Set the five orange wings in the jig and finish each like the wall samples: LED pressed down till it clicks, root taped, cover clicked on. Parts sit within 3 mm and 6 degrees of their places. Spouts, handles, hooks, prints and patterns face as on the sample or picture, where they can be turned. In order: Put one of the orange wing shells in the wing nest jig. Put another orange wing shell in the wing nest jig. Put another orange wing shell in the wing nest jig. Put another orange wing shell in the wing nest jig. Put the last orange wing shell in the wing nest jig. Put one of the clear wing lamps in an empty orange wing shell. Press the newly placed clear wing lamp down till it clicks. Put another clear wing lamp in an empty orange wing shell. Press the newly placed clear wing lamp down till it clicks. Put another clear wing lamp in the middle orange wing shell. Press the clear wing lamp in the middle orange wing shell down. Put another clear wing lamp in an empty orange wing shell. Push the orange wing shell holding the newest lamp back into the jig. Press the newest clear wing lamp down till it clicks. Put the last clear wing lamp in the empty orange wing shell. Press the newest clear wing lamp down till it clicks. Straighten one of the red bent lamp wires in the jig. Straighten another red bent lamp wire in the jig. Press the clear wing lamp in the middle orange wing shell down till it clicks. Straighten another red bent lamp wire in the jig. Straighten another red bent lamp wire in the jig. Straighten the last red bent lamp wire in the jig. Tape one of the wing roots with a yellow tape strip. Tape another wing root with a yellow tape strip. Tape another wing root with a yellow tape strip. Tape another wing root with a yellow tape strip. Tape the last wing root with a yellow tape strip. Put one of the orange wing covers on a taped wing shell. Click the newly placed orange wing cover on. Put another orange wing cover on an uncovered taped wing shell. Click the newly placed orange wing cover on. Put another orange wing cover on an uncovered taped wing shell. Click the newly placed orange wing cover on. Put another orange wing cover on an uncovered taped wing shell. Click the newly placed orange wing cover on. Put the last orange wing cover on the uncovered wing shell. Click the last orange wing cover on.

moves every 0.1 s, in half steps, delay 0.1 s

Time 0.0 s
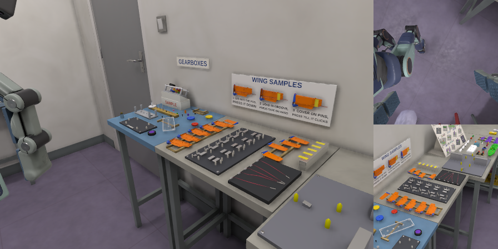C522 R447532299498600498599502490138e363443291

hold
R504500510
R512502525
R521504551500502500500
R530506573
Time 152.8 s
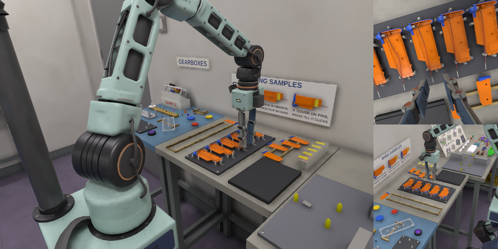C522 R549595431499600500575501566030e486481389

R539512535
R542516537
R530524524
R513528510e509518520
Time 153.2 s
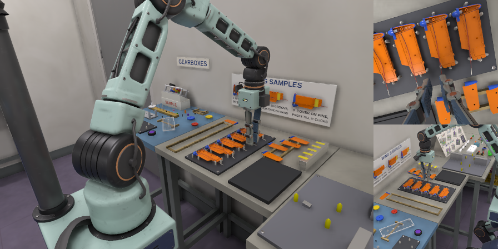C522 R556597438499600499575501566018e491487396

R503518503
hold
hold
R500500500500500500482
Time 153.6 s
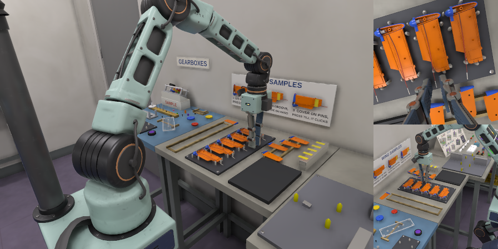C522 R558601439499600499575501566018e493489398

hold
hold
hold
hold
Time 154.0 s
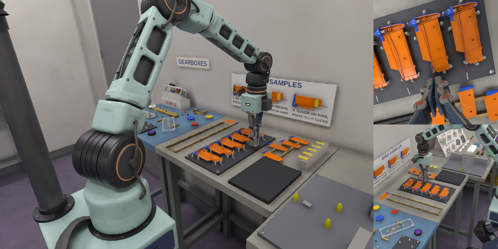C522 R558601439499600499575501566000e493489398

hold
hold
hold
R500488500
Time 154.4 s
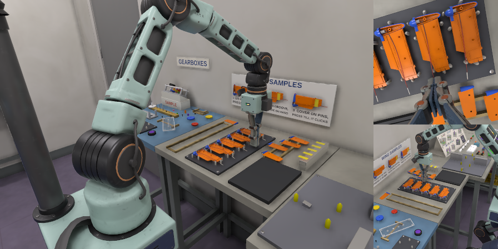C522 R558601439499600499575501566000e493489398

R501480501
R507490504
R510506507
R510512501
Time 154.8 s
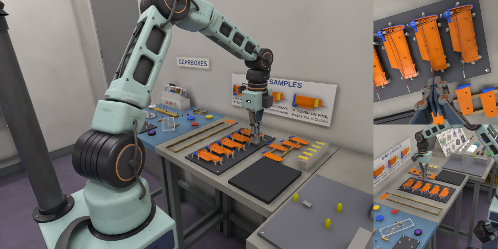C522 R558599440499600499575501566000e493489398

R508510494
R508508491501500499500
R507506493
R503504497
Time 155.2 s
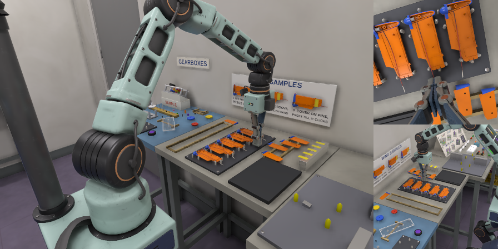C522 R560601439499600500575501566000e494490399

R499502501
R496502504
R494500506
hold
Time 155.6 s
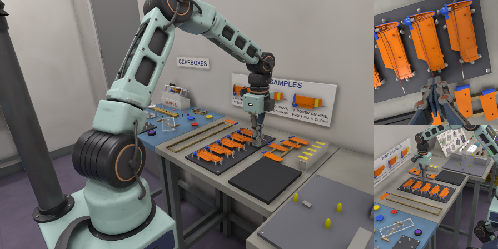C522 R560602440499600500575500566000e494490399

hold
hold
R500500500500500500530
hold
hold
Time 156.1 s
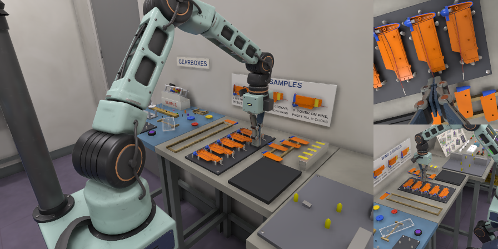C522 R559602440499600500575500566000e494490399

hold
hold
hold
R501494501
